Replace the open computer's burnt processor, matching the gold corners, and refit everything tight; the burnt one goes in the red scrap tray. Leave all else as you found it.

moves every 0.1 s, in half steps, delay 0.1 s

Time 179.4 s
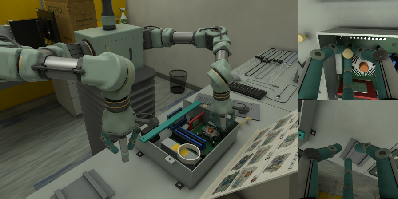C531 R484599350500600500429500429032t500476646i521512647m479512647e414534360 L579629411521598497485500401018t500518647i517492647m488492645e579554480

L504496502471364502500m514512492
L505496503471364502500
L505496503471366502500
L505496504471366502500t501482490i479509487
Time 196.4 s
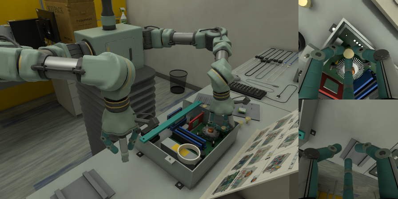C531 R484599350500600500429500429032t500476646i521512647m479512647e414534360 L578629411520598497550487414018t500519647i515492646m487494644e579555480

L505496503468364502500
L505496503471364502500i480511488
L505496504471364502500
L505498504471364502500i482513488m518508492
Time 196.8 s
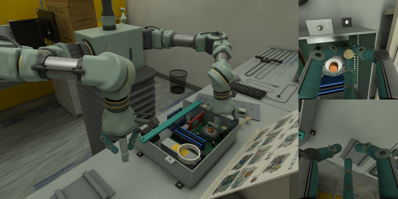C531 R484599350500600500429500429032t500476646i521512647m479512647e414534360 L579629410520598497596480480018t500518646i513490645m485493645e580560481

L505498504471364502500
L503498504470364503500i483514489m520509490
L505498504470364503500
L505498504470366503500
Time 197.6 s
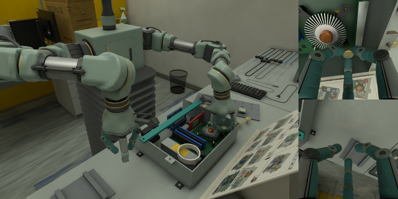C531 R484599350500600500429500429032t500476646i521512647m479512647e414534360 L579629410521598497523498597018t500517645i513490645m485491647e580571482

Lt500485493i482515489m520511488
hold
Lt500487494i485513491m517510490
L502498505501500498500t500495498i493506497m507504497
Lt500501500i500499500m499500500
Lt500502500i501499500m498499500
Lt500503500i502499500m497499500
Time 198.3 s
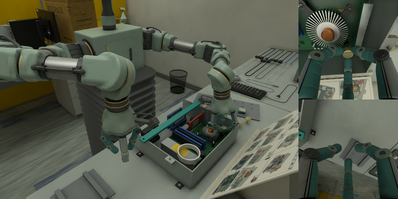C531 R484599350500600500429500429032t500476646i521512647m479512647e414534360 L579629411521598497518499598021t500518646i515488646m484490648e580572482

L503500504m498499499
Lt500501500
Lm497500499
L502498501500504500500t500499500
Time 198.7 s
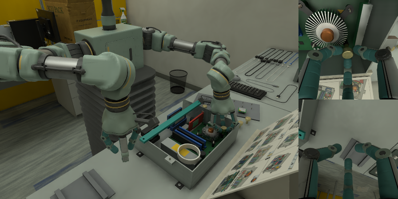C531 R484599350500600500429500429032t500476646i521512647m479512647e414534360 L579629411521598497518499598024t500520646i516487646m484489647e580572482

L502494501507540499500i501501499
L504488502519584498500i500501499m497500500
L502486501527622495500
L500486500531638495500m497497501
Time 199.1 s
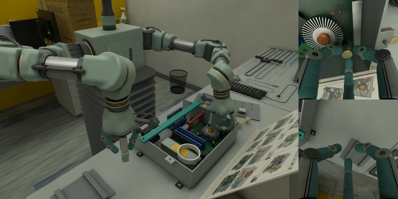C531 R484599350500600500429500429032t500476646i521512647m479512647e414534360 L579628411521598496544494589024t500519646i517488646m483492647e580570483

L497490501531644495500
L499492502531642495500m500499501
L500496504531642495500m501500500
L500496504531642495500
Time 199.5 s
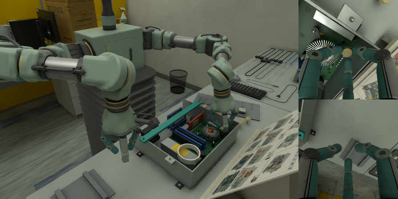C531 R484599350500600500429500429032t500476646i521512647m479512647e414534360 L579627410522598496595480524026t500519646i517488645m480489648e580562482

L500498504531642495500t500501500i500500501m499499499
L499498502530640497500t500502500i501500501m499499499
L499498502530640497500
L499496502531642495500
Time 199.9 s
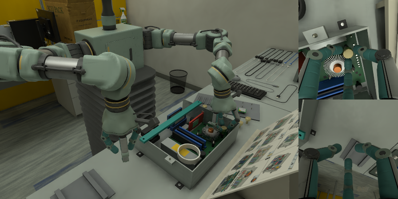C531 R484599350500600500429500429032t500476646i521512647m479512647e414534360 L579627411521598497585480451026t500520646i517488646m480489647e580556481

L499496502531642495500i502501500
L499496502529642494500t500501501
L500498504530640497500m501500500
L500498504530642497500i503500501
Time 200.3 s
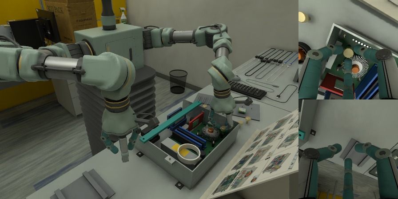C531 R484599350500600500429500429032t500476646i521512647m479512647e414534360 L579627410521598497507495400028t500522646i518489646m480488647e578551480

L500498504530642497500i501499501
L499496502529642494500m500501500
L499498502529642494500
L499496502529642494500
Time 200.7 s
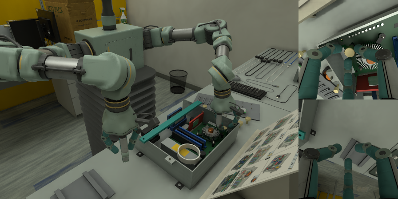C531 R484599350500600500429500429032t500476646i521512647m479512647e414534360 L579627411521598497438511422029t500522647i520489647m481488647e577547479

L500498504531640495500
L501498503530640497500i501501500
L501500503529636498500i503501500
L504498502528628502500
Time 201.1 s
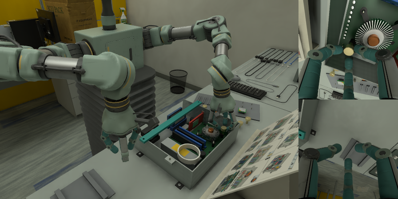C531 R484599350500600500429500429032t500476646i521512647m479512647e414534360 L579627411521598496402521496027t500522647i517489646m481491646e576543478

L505500503522610510500i501500500m499497501
L505502504517590519500m498497501
L505506504511576527500
L504508502509568528500
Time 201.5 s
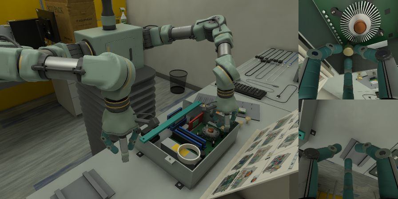C531 R484599350500600500429500429032t500476646i521512647m479512647e414534360 L579627411512599498426511566028t500522647i520489646m482489647e575542478

L504508502505550522500
hold
hold
Lm500501500
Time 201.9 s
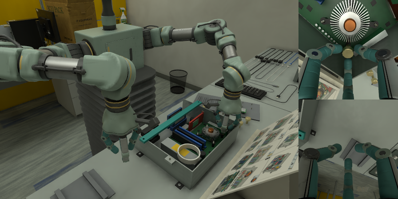C531 R484599350500600500429500429032t500476646i521512647m479512647e414534360 L580629410500600500445500584029t500522647i520489646m480488647e576546478

hold
Lt500497500i498501500m503502500
Lt500494500i496502500m505503500
hold
Lt500494500i496502500m505503500
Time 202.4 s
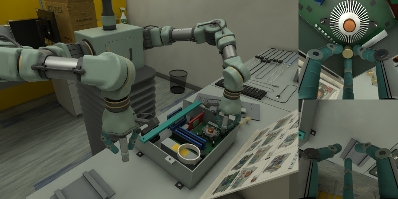C531 R484599350500600500429500429032t500476646i521512647m479512647e414534360 L580629411500600500445500584023t500519647i518490647m483490647e576546478

Lt500500499i500499500m505503500
Lt500498499i499501499m501501499
L499498502t500492497i492505496m508504496
Lt500486494i485509492m513508492
Lt500486494i484509492m514508492
L498496504497482492500m514508492
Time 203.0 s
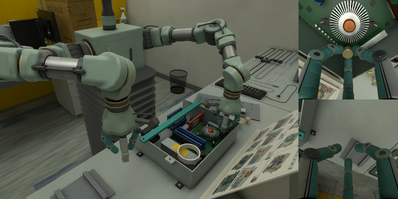C531 R484599350500600500429500429032t500476646i521512647m479512647e414534360 L580629411500600500445500584019t500517647i517490646m486492647e576546478

L496496503495460482500
L495496502492442474500
L495498502490434471500
L496498503484418477500t500487494i484510492m515509491e496498494
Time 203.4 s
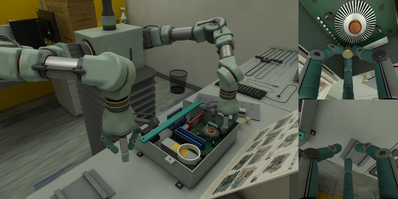C531 R484599350500600500429500429032t500476646i521512647m479512647e414534360 L579629411511599498428509569018t500517647i516490646m486492647e576544478

L497498501478398485500t500485493i482511490m517510489
L499496502474378494500t500484492i480512488m519512487
L502496501471366500500i479513487m520512486
L504496502471360502500
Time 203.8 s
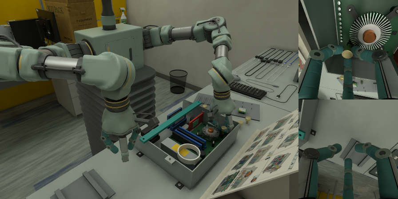C531 R484599350500600500429500429032t500476646i521512647m479512647e414534360 L579629411520598497403520513018t500516646i517490647m487491647e576544478

L504496502468356502500
L504496500468356502500
L506496501468356502500i478513486m518513488
L506496501468356502500
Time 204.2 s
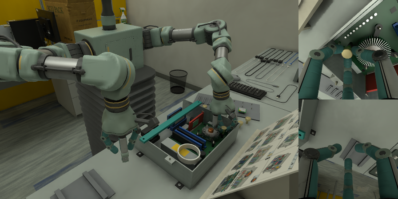C531 R484599350500600500429500429032t500476646i521512647m479512647e414534360 L578629411520598497426513434018t500516646i517491647m488491646e577547479

L505496503468354502500
L507496503468354502500
L507496503470354503500i477511486m517511490
L507496503470356503500
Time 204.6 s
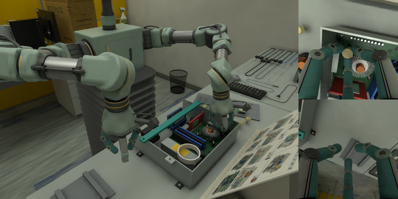C531 R484599350500600500429501429032t500476646i521512647m479512647e414534360 L578629410521598497502496400018t500517647i517492647m488492645e578551479

L506496505468356502500
L506496505469360505500
L506496505472366507500
L509498504482386516500
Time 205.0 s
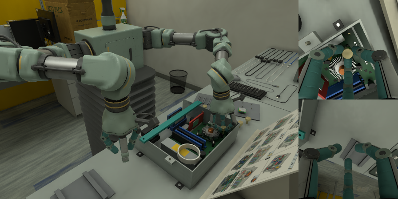C531 R484599350500600500429500429032t500476646i521512647m479512647e414534360 L578629410520598497576482437018t500516647i516490647m487492645e579556481

L509496504489406523500
L509498504495422529500
L509498504499430530500
L506494505500432524500i480513487
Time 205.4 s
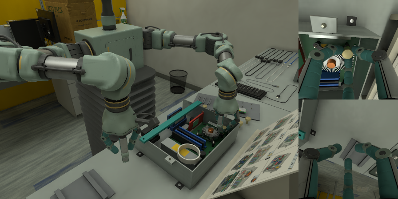C531 R484599350500600500429500429032t500476646i521512647m479512647e414534360 L579629410508600499599492488018t500516647i516490646m486493646e580561481

L505488504500432513500
L502488505500448504500
Li481513488m518509490
hold
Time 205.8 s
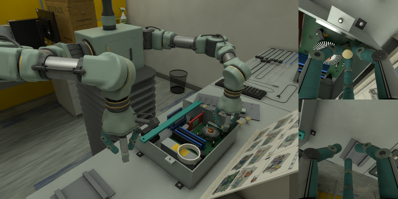C531 R484599350500600500429500429032t500476646i521512647m479512647e414534360 L580628410500600500597500524018t500516647i516490646m486493646e580563481

Li480514487m519510489
hold
L500496504t501483491
L500482504
L500462504
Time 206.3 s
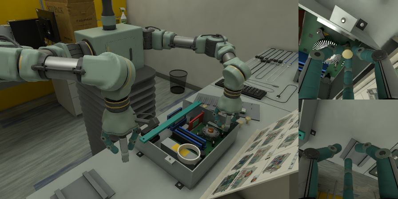C531 R484599350500600500429500429032t500476646i521512647m479512647e414534360 L580627411500600500597500526018t500516647i516491646m486492646e580563482

L500432504500502500500
L501410507500508500500
L515412525500542500500
L531432550500586500500
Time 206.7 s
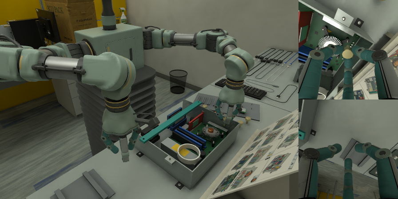C531 R484599350500600500429500429032t500476646i521512647m479512647e414534360 L580616411500600500597500523018t500516647i516491646m486492646e580557482

L546460571500622500500
L553480580500638500500
L554492583500644500500
L554498583500646500500
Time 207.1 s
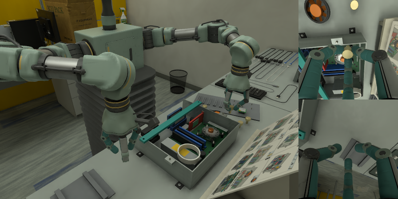C531 R484599350500600500429500429032t500476646i521512647m479512647e414534360 L588610422500600500589500455018t500516647i516491646m486492646e583549492

L554498583500648500500
L553498580500648500500
L553510580500646500500
L551526579500644500500
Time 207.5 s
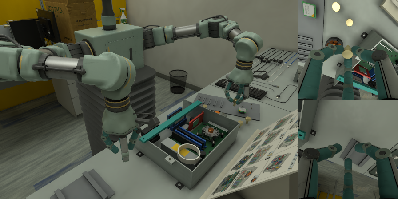C531 R484599350500600500429500429032t500476646i521512647m479512647e414534360 L596610434500600500533500406018t500516647i516491646m486492646e586546505

L541562564500614500500
L527594541500574500500
L510614520500538500500
L503612508
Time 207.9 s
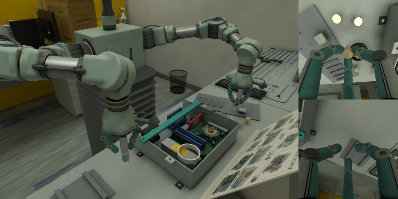C531 R484599350500600500429500429032t500476646i521512647m479512647e414534360 L604622446499600500461500408018t500516647i516491646m486492646e588549514

L499590502
L497566501
L497536501
L496516503
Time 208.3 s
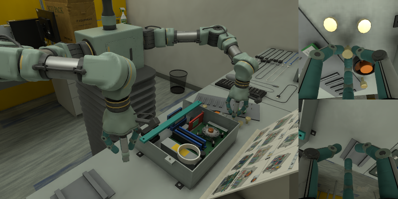C531 R484599350500600500429500429032t500476646i521512647m479512647e414534360 L604636446499600500458500409018t500516647i516491646m486492646e589558513

hold
Lt501483491m519509490
L499500502
R501498503 Lt501486493i482512489m516508492
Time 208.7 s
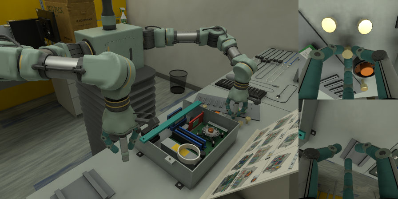C531 R484599350500600500429500429032t500476646i521512647m479512647e414534360 L604638446500600500458500409018t500516647i516491646m487492646e589560513

R514500513500510500500 Lt500494497i492505496m507504497
R532504526500524500500 Lt500501500i501500500m499500500
R557508547500544500500 Lt500502500i501499500m498499500
R581512563500560500500 Lt500503500i502499500m497499500
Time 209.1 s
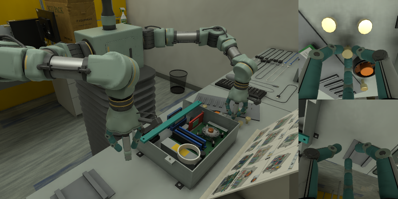C531 R487600352500600500423500436032t500476646i521512647m479512647e416535359 L604638446500600500458500409021t500518647i518490647m485492646e589560513

R597516575500572500500 Lt500504500i503498500m497498500
R605518581500578500500 L499496502
R606518584500580500500 L499478502t500503500i501500500
R607518586498582499500 L497454501m498499500
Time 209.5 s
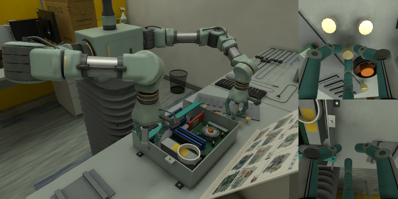C531 R504603365500600500404500473032t500476646i521512647m479512647e432536360 L604638446499600500458500409028t500522647i520488647m482490646e589560513

R606518585498582499500 L496422503
R606518584501582498500 L496394503
R606518584501582498500 L491380520
R606518584501582498500 L483380541
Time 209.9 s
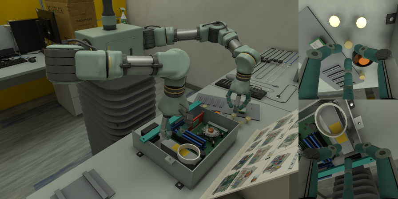C531 R523606379500600500402500521032t500476646i521512647m479512647e452539364 L604625447500600500458499409029t500523647i520489647m481489646e589554514

R606518584500582500500 L473398571
R606518584498582499500 L464416594
R606518584499582497500 L460430607
R605518583499582497500 L459438605
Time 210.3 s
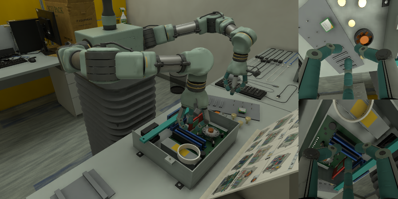C531 R543610393499600500424500564032t500476646i521512647m479512647e472544374 L600608459500600499458499409029t500523647i520489647m481489646e587544526

R604522580501582498500 L465448588
R600530578501580498500 L472462564
R577554561501562498500 L482476538
R548580538500538500500
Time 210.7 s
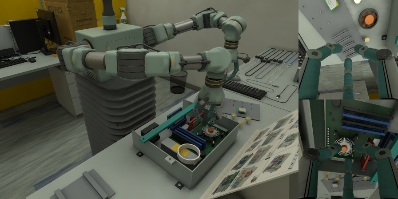C531 R561615407500600500462500593032t500476646i521512647m479512647e490549389 L595600474500600499458499409029t500523647i520489647m481489646e585542543

R519586516498518499500
R505572504
R497542501499502497500
R496518500
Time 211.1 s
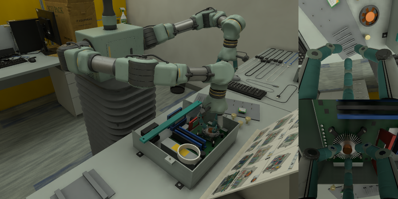C531 R566629411500600500474500597032t500476646i521512647m479512647e497559396 L594600475499600500458500409029t500523647i520489647m481489646e584541544

hold
hold
Rm500500499
L497498501
hold
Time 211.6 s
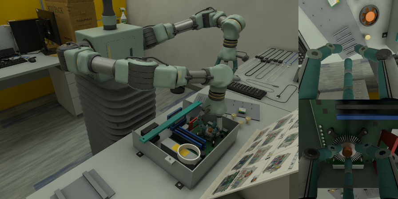C531 R566630411500600500474500597032t500476646i521512647m479512647e497561396 L594600475499600500458500409029t500523647i520489647m481489646e584541545

R496498500
R494498499
hold
hold
hold
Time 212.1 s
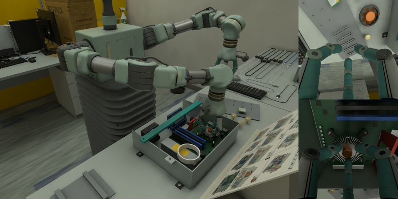C531 R565630410500600500474500597032t500476646i521512646m479512646e496561396 L594600475499600500458500409029t500523647i520489647m481489646e584541545

R498500499t500502500i498499500m501499500
R500502500t500504500i496498500m503498500
hold
Rt500504500i496498500m503498500
Rt500504500i496498500m503498500
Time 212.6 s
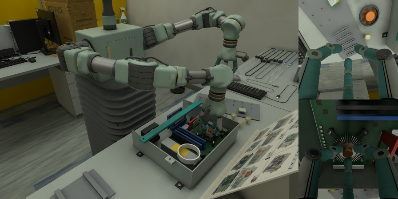C531 R566630410500600500474500597025t500480646i518510646m482511646e497561396 L594600475499600500458500409029t500523647i520489647m481489646e584541545

Rt500504500m503498500
Rt500504500i497498500m503498500
Rt500499500i497498500m503498500
Rt500504498i495497498m505497498
R497500501t500511494i487492492m513492492
R498486499t500519490i479488486m521488486
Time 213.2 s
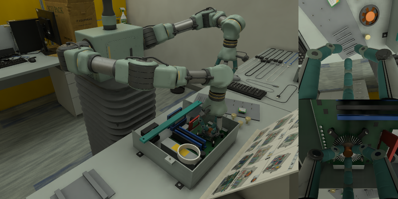C531 R566630410500600500474500597019t500482646i515508646m484509646e497561396 L594600475499600500458500409029t500523647i520489647m481489646e584541545

R497470501t500519490i478488485m522488486
R496452500t500518491i479488486
R496440500
R494420499i479487486
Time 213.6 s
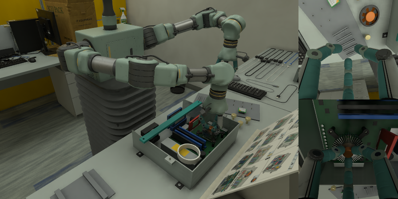C531 R566627410500600500474500597016t500484645i513508645m486509645e497559396 L595600475499600500458500409029t500523647i520489647m481489646e584541545

R486404496
R457414478
R425438458
R399468439
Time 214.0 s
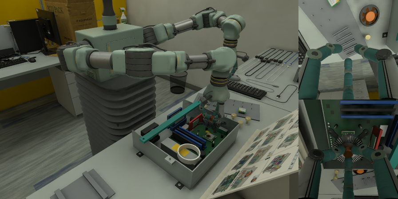C531 R564613409500600500474500597016t500484645i513508645m486509645e494549394 L595600475499600500458499409029t500523647i520489647m481489646e584541545

R387484431
R382494431
R382496431
R384496432
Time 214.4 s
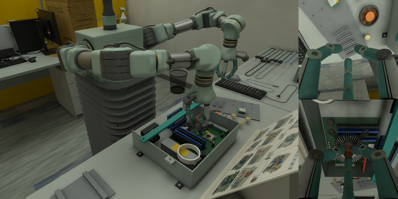C531 R546609398501600500474500597016t500484645i513508645m486509645e478545378 L594600475499600500458500409029t500523647i520489647m481489646e584541545

R388498433
R401506442
R419516455m520487486
R449526472
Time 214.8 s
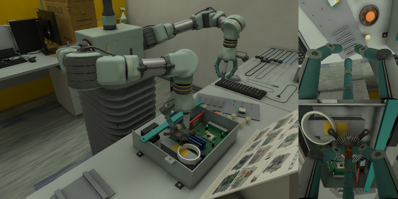C531 R527610386501600500474500597016t500484645i513508645m486509645e459545366 L594600475499600500458500409029t500523647i520489647m481489646e584541545

R475532488
R491526496
R497512501
hold
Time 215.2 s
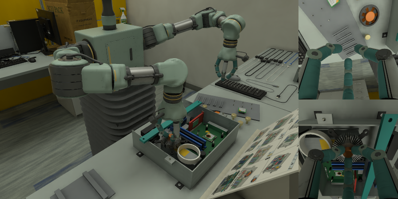C531 R521615383500600500474500597016t500484646i513508645m486508645e454548363 L594600475499600500458500409029t500523647i520489647m481489646e584541545

hold
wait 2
Rt500509496i489493494m511493494
Rt500499500i499500500m501500500
Rt500498500i501501500m499501500
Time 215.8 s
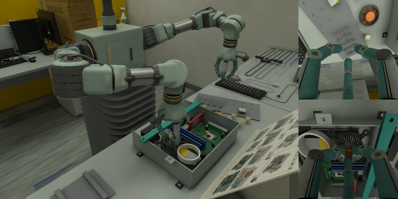C531 R521615383500600500474500597016t500484646i513508645m486508645e454548363 L594600475499600500458500409029t500523647i520489647m481489646e584541545

Rt500497500i502501500m498501500
Rt500497500i503502500m497502500
Rt500492500i508504500m493504500
Rt500490500i511506500m491505500
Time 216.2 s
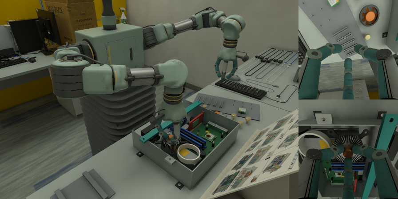C531 R521615383500600500474500597021t500481646i515510646m483510646e454548363 L594600475499600500458500409029t500523647i520489647m481489646e584541545

Rt500489501i509504501m493504501
Rt500494501i505502501
Rt500498501m498501501
Rt500499500
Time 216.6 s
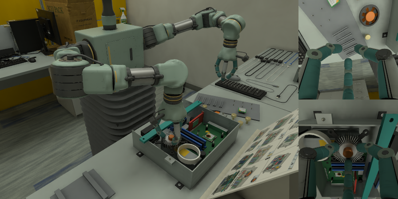C531 R521615383500600500474500597041t500470646i524514646m476514646e454548363 L594600475499600500458500409029t500523647i520489647m481489646e584541545

Rt500505498i495497498m505497498
Rt500509497i489494496m511494496
Rt500501501i501501501m499501501
R496490500t500497502
R496476500
